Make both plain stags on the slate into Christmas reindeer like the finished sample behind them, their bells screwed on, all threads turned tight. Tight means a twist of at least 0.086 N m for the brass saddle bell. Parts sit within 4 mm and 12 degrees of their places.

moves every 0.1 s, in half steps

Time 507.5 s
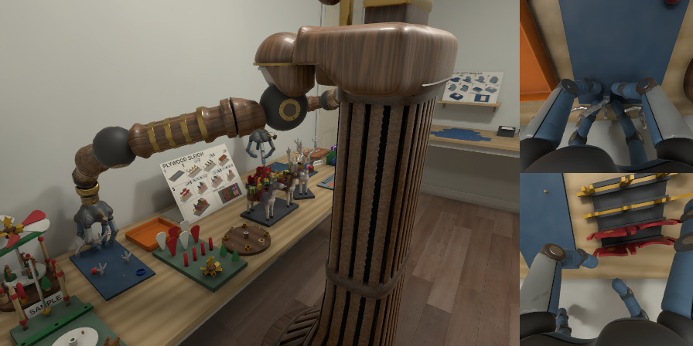C522 R501649707500600500401500489044t500465668i646500657m500529662r354500658e593558661 L339672517500600500502500400033t500527678i527500679m500474678r474500679e404556448

Rt500503496m500501501
Rt500503496 Lt500499500i498500500m500501500r502500500
Ri499500500m500497498r500499500 Lt500496500i495500500m500504500r505500500
Rt500502499i502500498m500501500r499500499
Lt500496500i495500500m500504500r505500500
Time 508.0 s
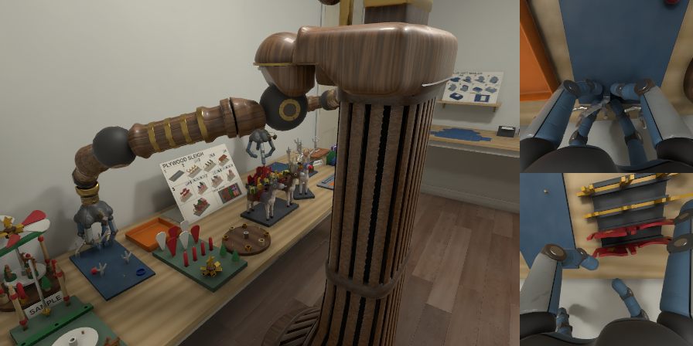C522 R501649707500600500401500489040t500468663i642500661m500528662r355500659e593558661 L339672517500600500502500400028t500524678i523500679m500476679r477500679e404556448

Ri503500497m500501501 Lt500496500i495500500m500504500r505500500
Ri504500496r498500498 Lt500496500i495500500m500504500r505500500
Lt500496500i495500500m500504500r505500500
Ri503500497 Lt500496501i495500500m500505501r505500500
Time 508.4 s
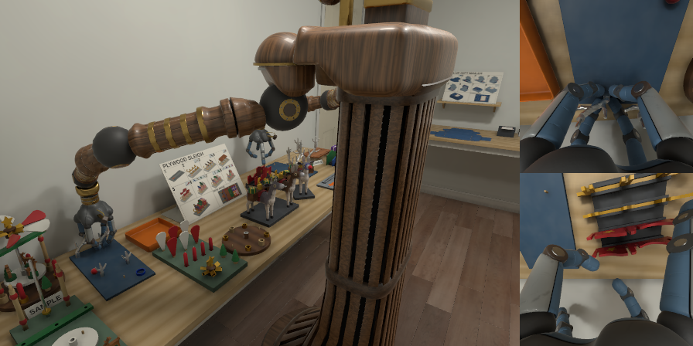C522 R501649707500600500401500489040t500470663i642500661m500530663r356500659e593558661 L339672517500600500502500400019t500519678i518500679m500480679r482500679e404556448

Lt500501500i494500500m500505500r505500500
Li499500499m500505500r501500499
Ri503500497 Lm500506500r500500499
Lm500503500
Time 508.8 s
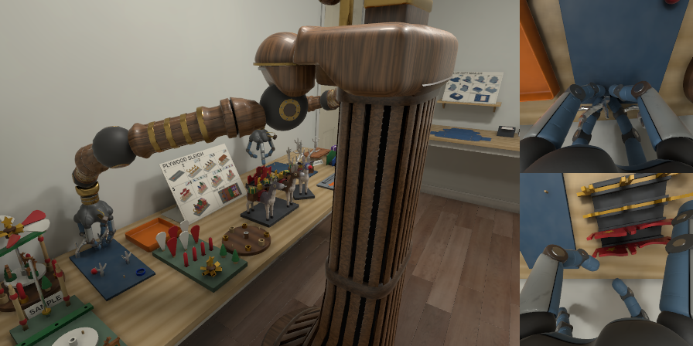C522 R501649707500600500401500489040t500470663i641500662m500529663r356500659e593558661 L339672517500600500502500400015t500520679i517500680m500485680r483500680e404556448

Ri503500497 Lt500497499i492500497m500505497r508500497
Ri503500497 Lt500493497i488500495m500508494r512500494
Ri503500497 Li488500495r512500495
Ri503500497
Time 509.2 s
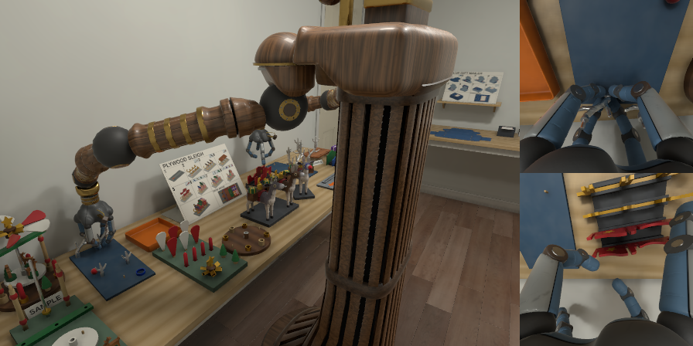C522 R501649707500600500401500489040t500470663i639500664m500529663r356500659e593558661 L339672517500600500502500400012t500519678i515500679m500487678r485500679e404556448

Ri503500497 L502494499
L502482499
Ri505500496 L504464498t500494497m500506497
Ri506500495 L503442497
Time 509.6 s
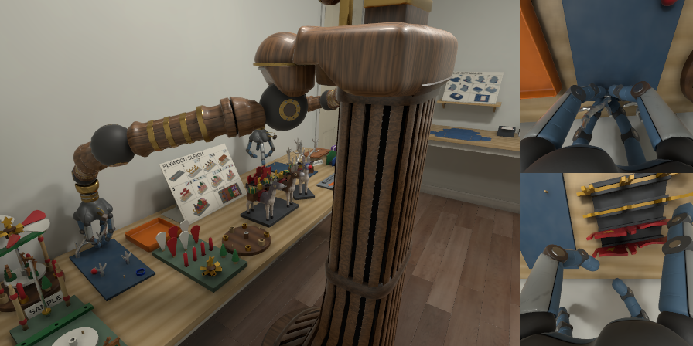C522 R501649707500600500401500489040t500470663i637500665m500529663r356500659e593558661 L339670517499600500502500400012t500519679i515499679m500487678r485499679e404554446

L504424498e494456492
Ri505500496 L519414503e491444491
Ri505500496 L542416510e496444482
Ri505500496 L568438515499498498500e501454478
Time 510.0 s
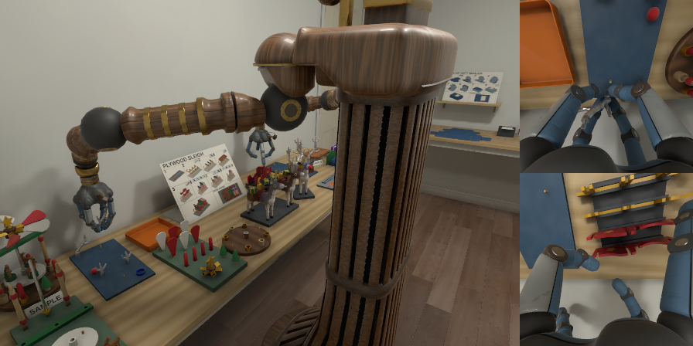C522 R501649706500600500401500489040t500470663i643500660m500529663r356500659e594558661 L343651518499600500502500400012t500519678i515499679m500487678r485499679e403541440

Ri503500497 L590462521i489502494m500505497r510502494e503464481
L601476525e502476484
L601480525e500480491
Re489506500 L603482524501498497500e502482495
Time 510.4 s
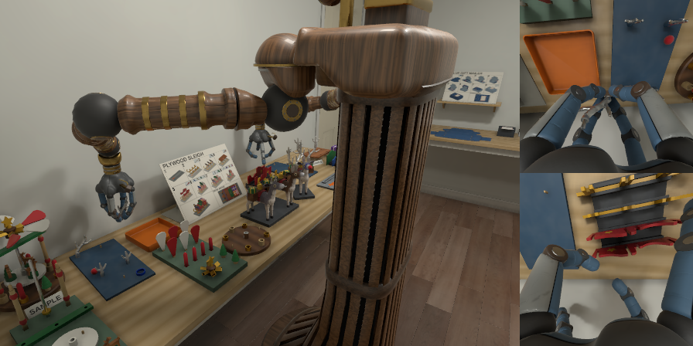C522 R501650706500600500401500489040t500470663i645500658m500529663r356500659e593559661 L364645523499600500503500400012t500519679i515499679m500487678r485499679e404534435

L601476525e501478497
L603480524t500493497m501504498e500482504
L603480524e498486514
L603480524501498497500e498488514
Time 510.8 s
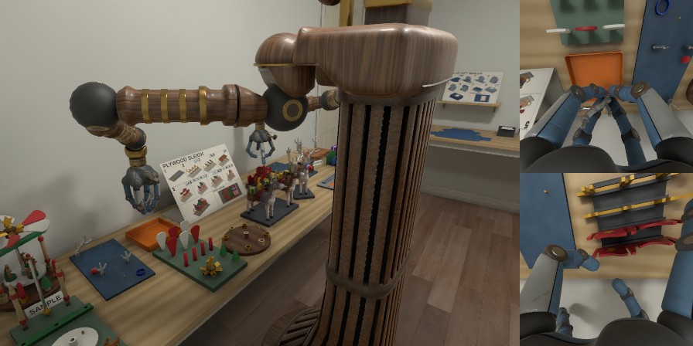C522 R501649706500600500401500489040t500470663i646500658m500529663r356500659e593558661 L384641528499600500504501400012t500519679i515499679m500487678r485499679e404527434

L601480525e497486519
L600480523e496492526
L600478523e495492528
L603480524501500497500e495492533
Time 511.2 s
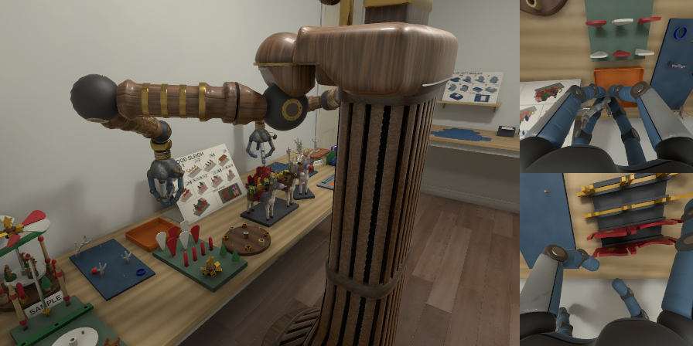C522 R501649707500600500401500489040t500470663i646500658m500529663r356500659e593558661 L409636535499600501506501400012t500519679i515499679m500487678r485499679e404524438

L603480524501498497500e495496537
L600480523e495498542
L598480524e494498551
L600480523501500497500e496500554
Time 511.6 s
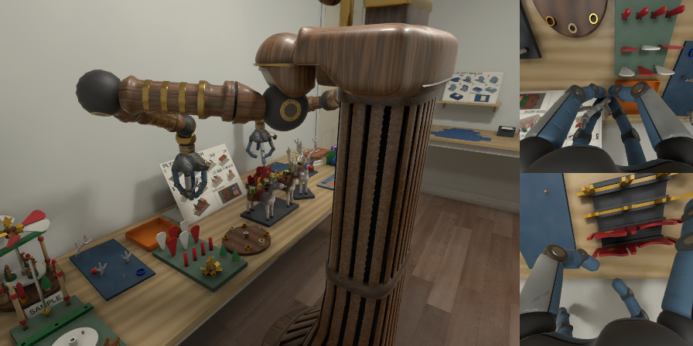C522 R501649707500600500401500489040t500470663i646500658m500529663r356500659e593558661 L431632541500600501507501400012t500519679i515499679m500487678r485499679e403522447

L600478523501498497500e497500556
L600478523t500493496i488502494m500504498r511503494e497502563
L600478523e499502571
L599480521e503504575
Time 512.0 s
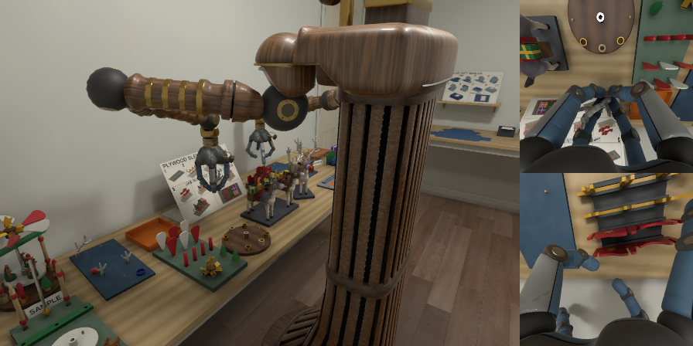C522 R501649707500600500401500489040t500470663i646500658m500529663r356500659e593558661 L453627546500600502508502400012t500519678i515499679m500487678r485499679e402521461

L599482521501498497500e508506582
L600480523
L600478523
L601480520
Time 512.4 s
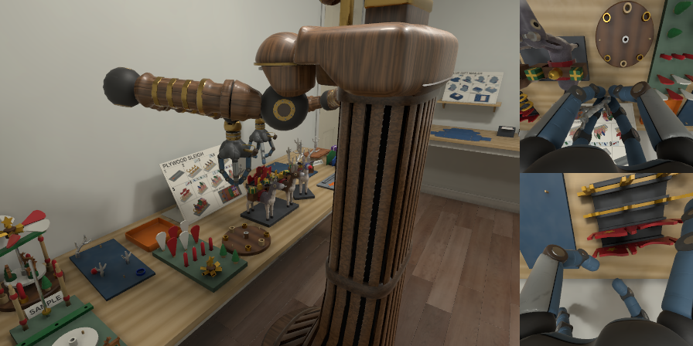C522 R501649707500600500401500489040t500470663i646500658m500529663r356500659e593558661 L476623552501600502509502400012t500519678i515499679m500487678r485499679e405522480

L601480520e526502596
L599480521502498499500e533500599
L600478523e537504597
L595480521e542506593
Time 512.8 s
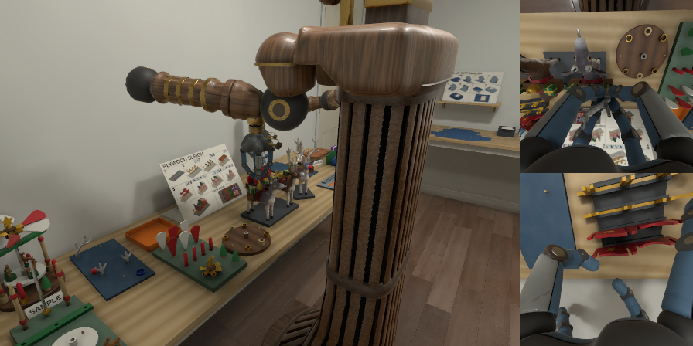C522 R501649707500600500401500489040t500470663i646500658m500529663r356500659e593558661 L498618558501600503510503401012t500519678i515499679m500487678r485499679e412522503

L587484518e542506584
L570492515501498497500e532508562
L547502507e522512540
L522504501e513510520
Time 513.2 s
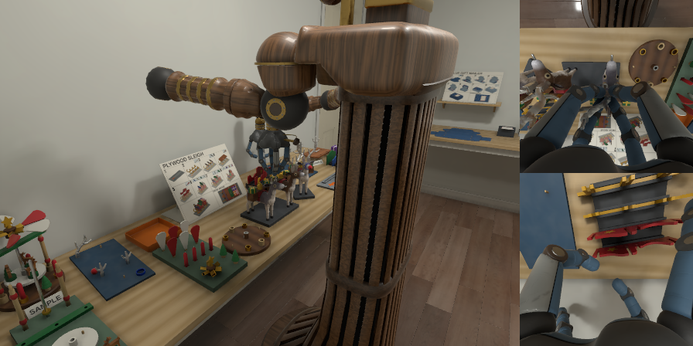C522 R502649707500600500401500489040t500470663i646500658m500529663r356500659e593558661 L514617561501600503511502401012t500519678i515499679m500487678r485499679e420523518

L506502499
hold
hold
hold
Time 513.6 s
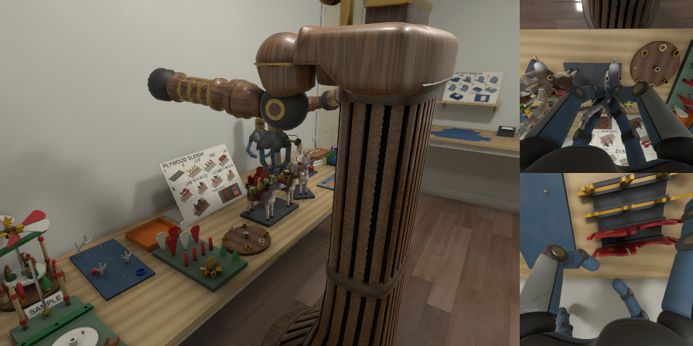C522 R501649707500600500401500489040t500470663i646500658m500529663r356500659e593558661 L514617562502600503511503401012t500519678i515499679m500487678r485499679e421523519

hold
hold
L500500496
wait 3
L500500496498502501500
L499500498495502502500
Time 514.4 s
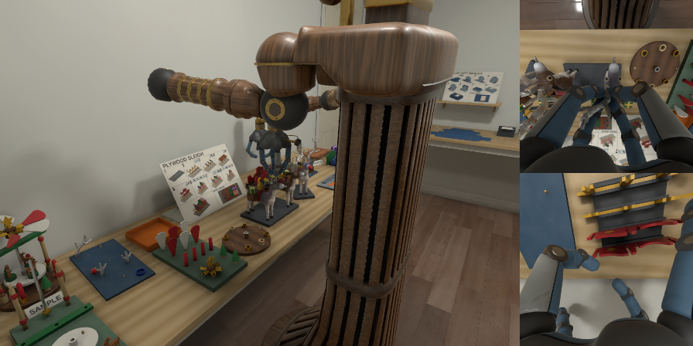C522 R501649707500600500401500489040t500470663i646500658m500529663r356500659e593558661 L514617562502600503510502401012t500519678i515499679m500487678r485499679e421524519

L500502500m501503498r511504494
L500504500498500501500
L501506497
L500506496
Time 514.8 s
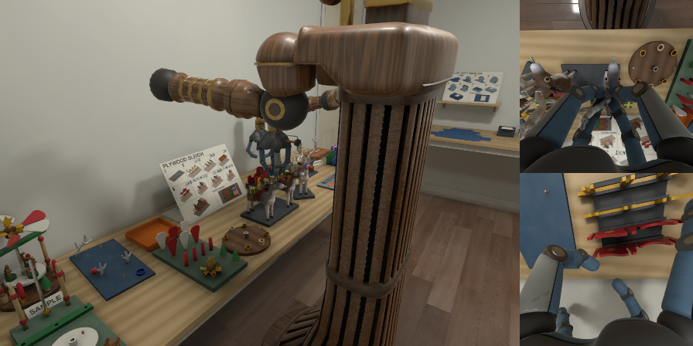C522 R501649707500600500401500489040t500470663i646500658m500529663r356500659e593558661 L514618562501600500510500400012t500519678i515499679m500487678r485500679e422524520

L500508496
L501508497
L501510497
L500512496
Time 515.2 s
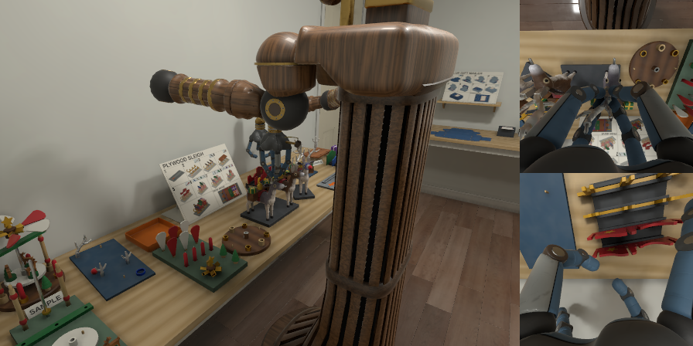C522 R502649707500600500401500489040t500470663i646500658m500529663r356500659e593558661 L514620562501600500510500400012t500519678i514498679m500487678r485501679e422525520

L499498498
L499496498i489504494m500503499r511502495
Lt500494497i490504495m500507496r510501495
hold
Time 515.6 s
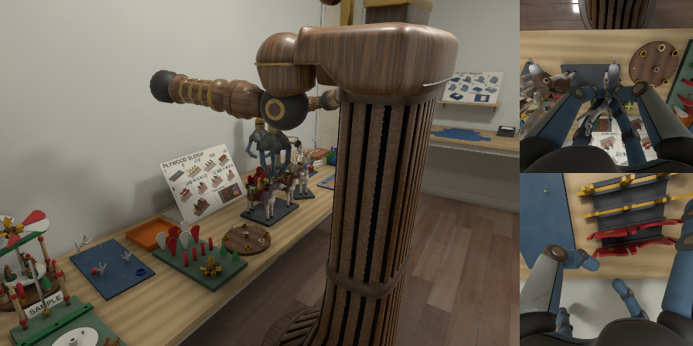C522 R501649707500600500401500489040t500470663i646500658m500529663r356500659e593558661 L514619562501600500510500400012t500519678i514498679m500487678r485501679e422525520

Li490505494m500504498
hold
L501498497
L501494497
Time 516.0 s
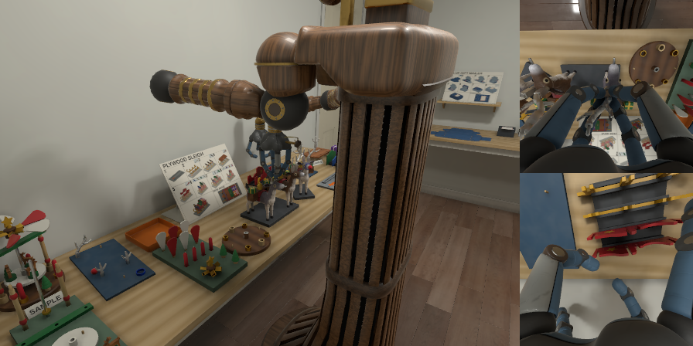C522 R501649707500600500401500489040t500470663i646500658m500529663r356500659e593558661 L514619562501600500510500400012t500519678i514499679m500488678r485501679e422525521

L500490496
L500492496
L503496497500502500500
L503500497t500493496i491505495r511500494
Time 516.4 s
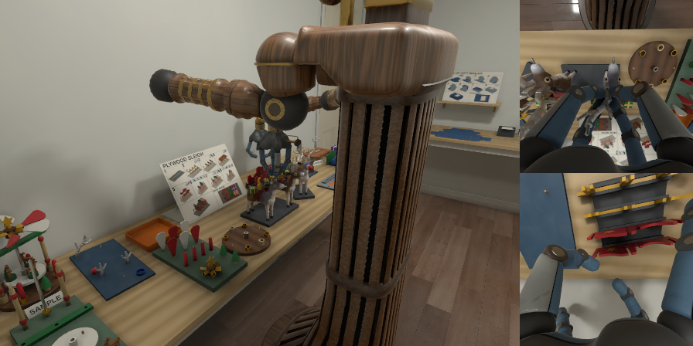C522 R501649707500600500401500489040t500470663i646500658m500529663r356500659e593558661 L514618562501600500509500400012t500519678i514499679m500488678r485501679e422524520

L501504497
L501508497
L501508497
L501508497
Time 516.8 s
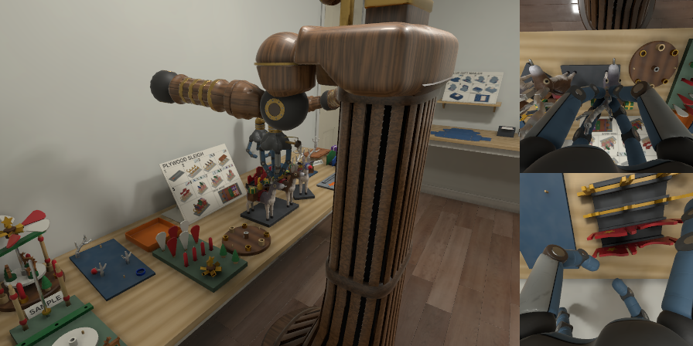C522 R501649707500600500401500489040t500470663i646500658m500529663r356500659e593558661 L514619562501600500509500400011t500519678i514499679m500488678r486500679e422525521

L500510496
L501498497
hold
hold
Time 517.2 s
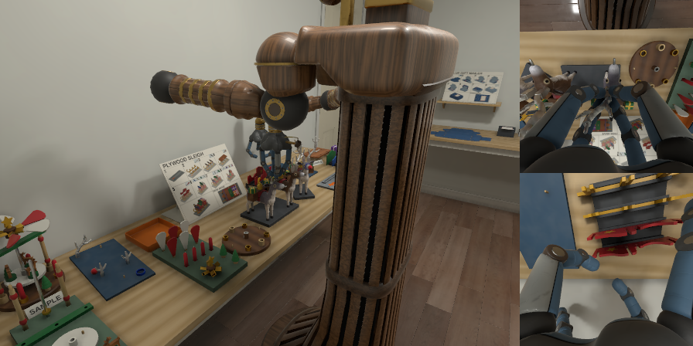C522 R501649707500600500401500489040t500470663i646500658m500529663r356500659e593558661 L515620562501600500509500400012t500519678i514499679m500488678r486500679e422526521

hold
hold
hold
hold
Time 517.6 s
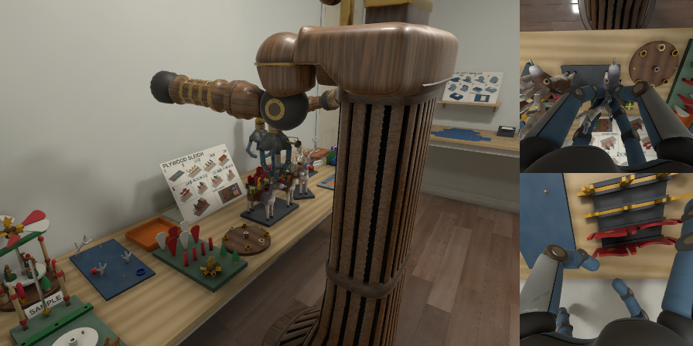C522 R501649707500600500401500489040t500470663i646500658m500529663r356500659e593558661 L515620562501600500509500400012t500519678i514499679m500488678r486500679e422526521

L500494496
L500490496
L501492497499502503500
L501496497498504510500
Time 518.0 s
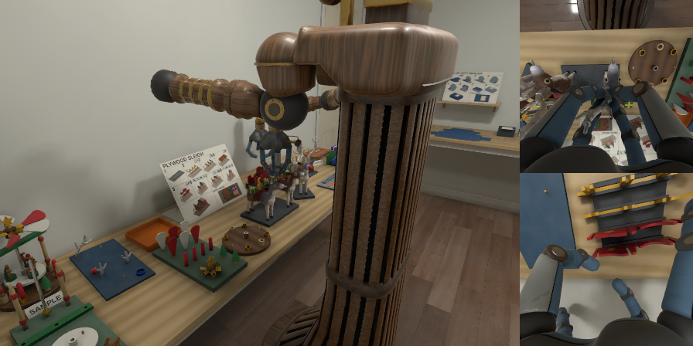C522 R501649707500600500401500489040t500470663i646500658m500529663r356500659e593558661 L515618562500600499508499400012t500519678i514499679m500488678r486500679e422525521

L500500500497504512500
L500502500
L501504497
L498508495t500493497i491505496r509502495
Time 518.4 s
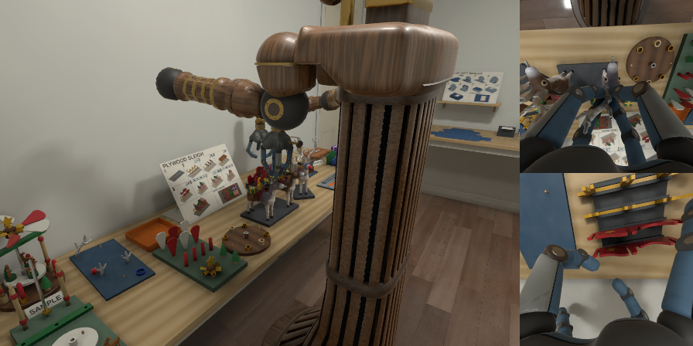C522 R502649707500600500401500489040t500470663i646500658m500529663r356500659e593558661 L515619562495600498506498400012t500519678i514499679m500488678r486500679e425523525

L498510495
L498510496
L501498497
L499496498
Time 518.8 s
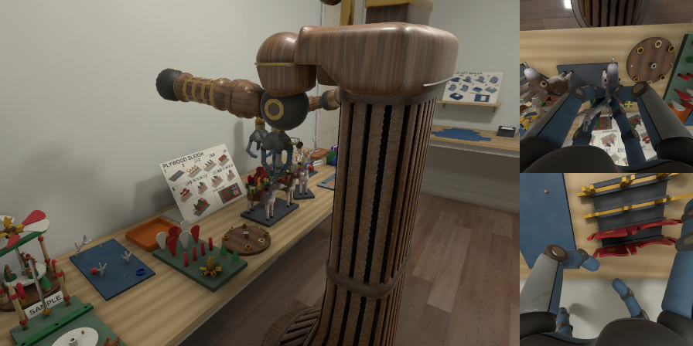C522 R502649707500600500401500489040t500470663i646500658m500529663r356500659e593558661 L515620562495600498506498400012t500519679i515499679m501488678r486500679e425524525

hold
hold
hold
hold
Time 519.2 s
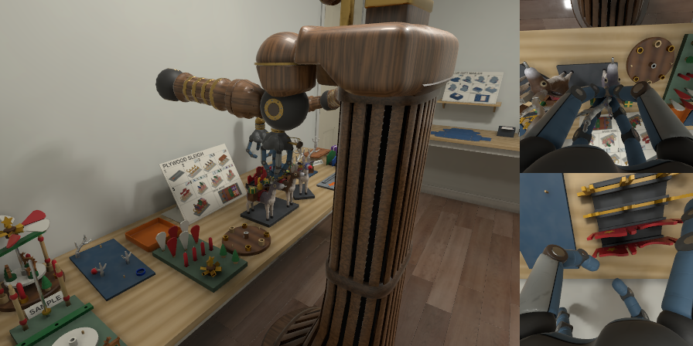C522 R501649707500600500401500489040t500470663i646500658m500529663r356500659e593558661 L515620562495600498506498400012t500519679i515499679m501488678r486500679e425524525

hold
L498494496
L498490496m499504497r508502496
L497490497500502500500
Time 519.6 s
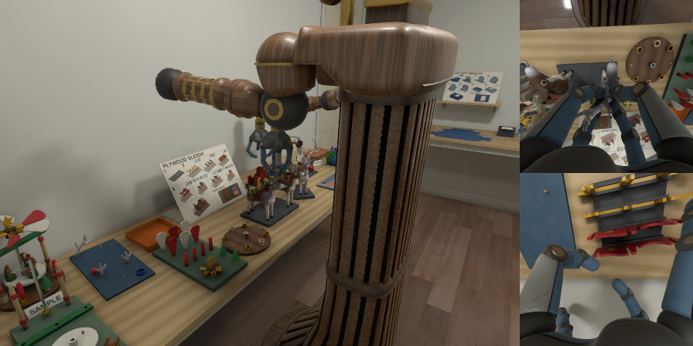C522 R501649707500600500401500489040t500470663i646500658m500529663r356500659e593558661 L514618562495600498506498400012t500519679i514499679m500488677r486500679e425524525

L497494499
L498500501
L499504498
L501506497
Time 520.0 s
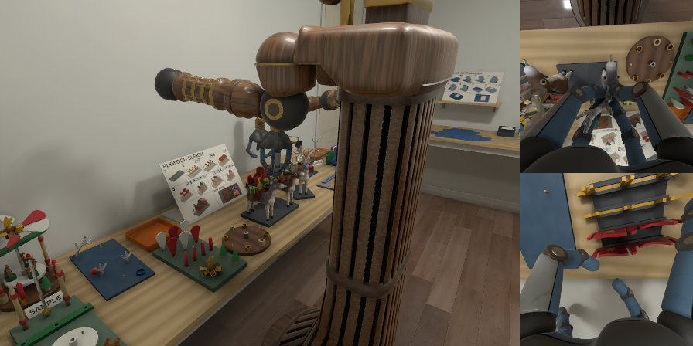C522 R501649707500600500401500489040t500470663i646500658m500529663r356500659e593558661 L514619562495600498506498400011t500519679i514499679m500488677r486500679e425524524

L501506497
L500510496
L501498497
L501496497
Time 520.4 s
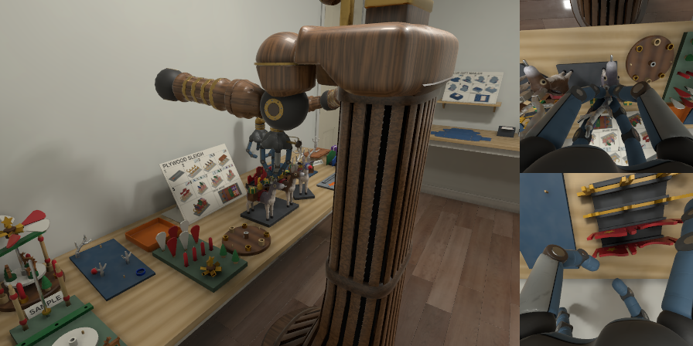C522 R501649707500600500401500489040t500470663i646500658m500529663r356500659e593558661 L514619563495600498506498400011t500519678i514499679m500488677r485501679e425524525

hold
hold
hold
hold
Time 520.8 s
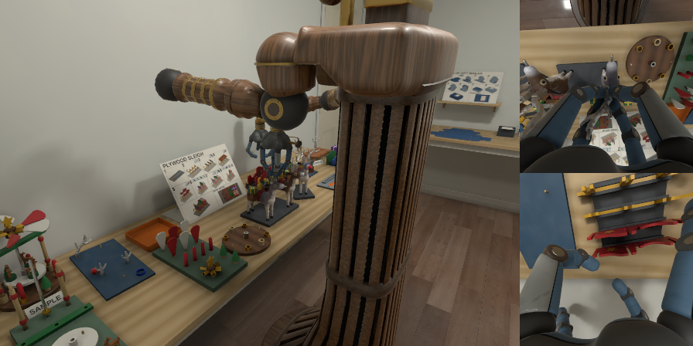C522 R501649707500600500401500489040t500470663i646500658m500529663r356500659e593558661 L514619562495600498506498400009t500518678i514501679m499488677r486501679e425524525

Lt500492496i491504495m501503499r509501495
L501494497
L501492497501500497500i491500495m501504499
L504494494506502495500t500495497i492500496m500503499r508501496
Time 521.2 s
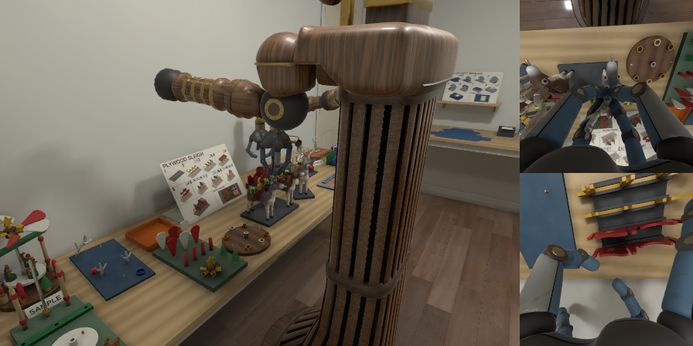C522 R501649707500600500401500489040t500470663i646500658m500529663r356500659e593558661 L514618563496600499505499400009t500517678i514502679m500488677r486501679e424524524

L506498493510504493500t500497498i493499496m500502499r506501497
L505502496
L503504497
L501508497
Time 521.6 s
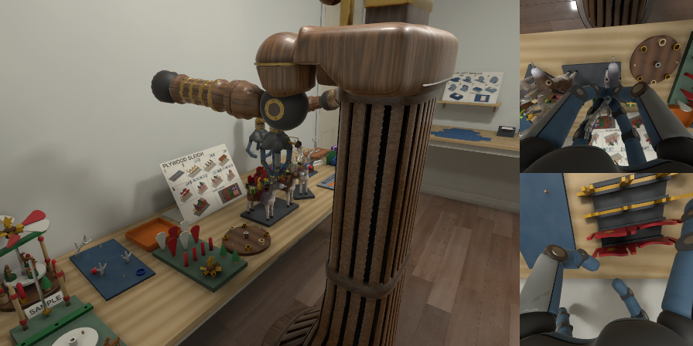C522 R501649707500600500401500489040t500470663i646500658m500529663r356500659e593558661 L515619562498600502504502400009t500517678i514502679m500488677r486501679e422525522

L501510497502500499500
L499510498
L500498496t500496498i492499496m500505498r508501496
Li491499495m500506497
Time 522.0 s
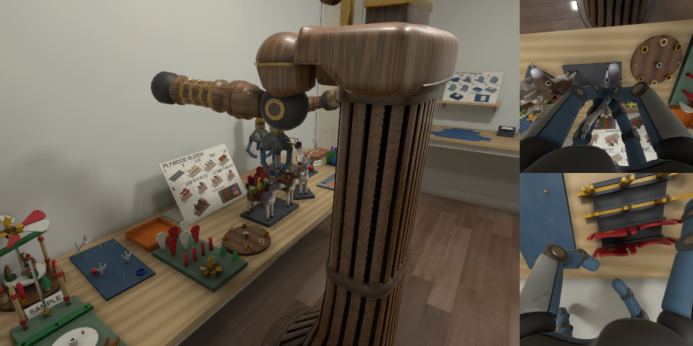C522 R501649707500600500401500489040t500470663i646500658m500529663r356500659e593558661 L515619562499600503504503400009t500517677i514501679m500488677r486501679e422526521

L499498498
L499500498
hold
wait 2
L501494497
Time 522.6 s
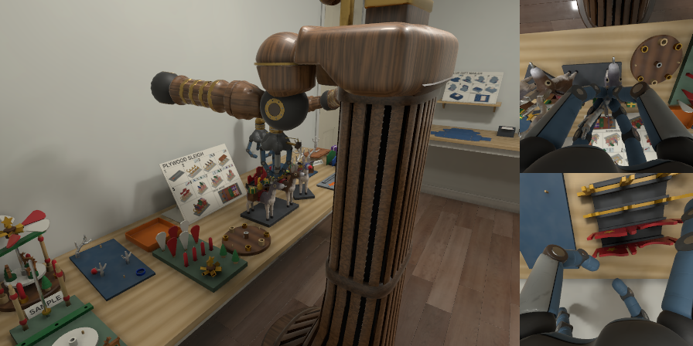C522 R501649707500600500401500489040t500470663i646500658m500529663r356500659e593558661 L515619562499600503504503400009t500517677i513501679m500488677r486501679e422526521

L501490497i490498495r509501496
L498490496501498497500m500507496
L495496494505496491500
L494502492506494489500
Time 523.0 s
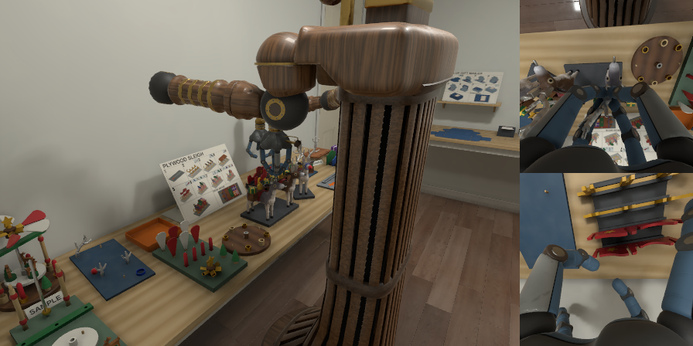C522 R502649707500600500401500489040t500470663i646500658m500529663r356500659e593558661 L514618562502600504505504400009t500517677i514501679m500488677r486501679e420527518

L497504493
L498506496
L501508497
L503508497
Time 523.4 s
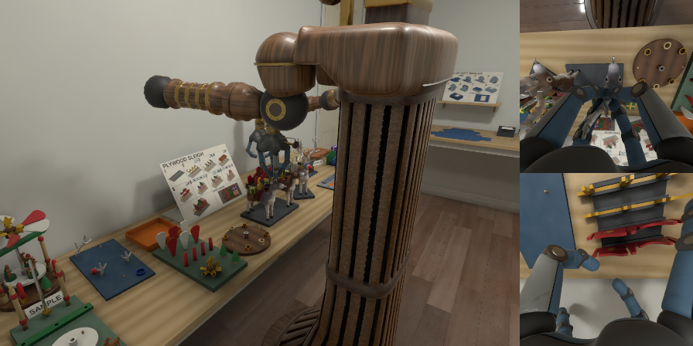C522 R501649707500600500401500489040t500470663i646500658m500529663r356500659e593558661 L514619562504600506507505400009t500517677i514501679m500488677r486501679e418529515

L501510497
L500498496t500497498i490497494r509500495
hold
L501500497
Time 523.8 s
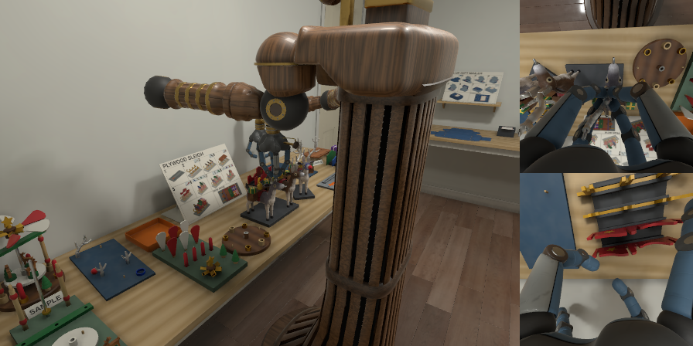C522 R501649707500600500401500489040t500470663i646500658m500529663r356500659e593558661 L514619561504600506507505400008t500517677i513501679m500489677r486501679e418529515

hold
Lt500497499
hold
L501496497
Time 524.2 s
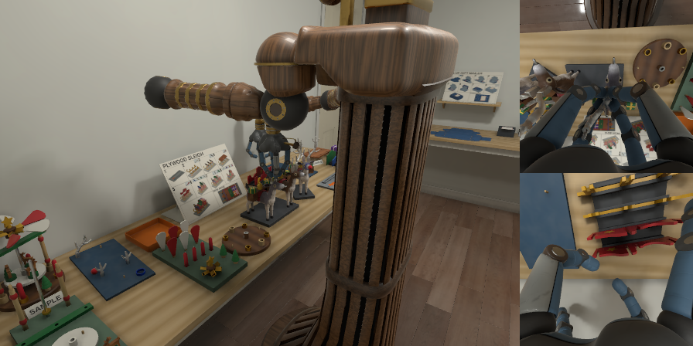C522 R501649707500600500401500489040t500470663i646500658m500529663r356500659e593558661 L514620562504600506507505400008t500517677i513501679m500489677r486501679e418529516

L501492497
L501490497r509499495
L501492497499498498500
L502496499497492493500
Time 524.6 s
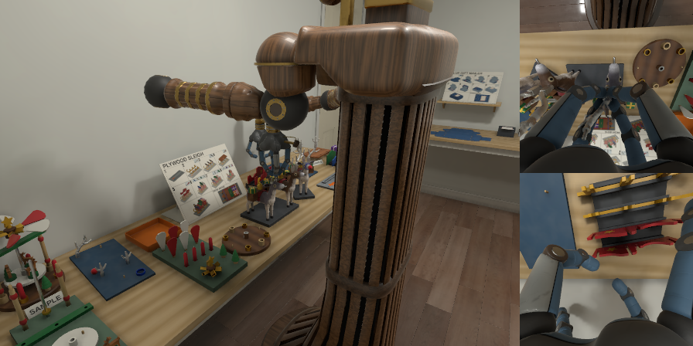C522 R501649707500600500401500489040t500470663i646500658m500529663r356500659e593558661 L514618562505600505508505400008t500517678i513501679m500489677r486501679e418529515

L502500499496490491500
L501502497
L501504497
L501508497i489497494
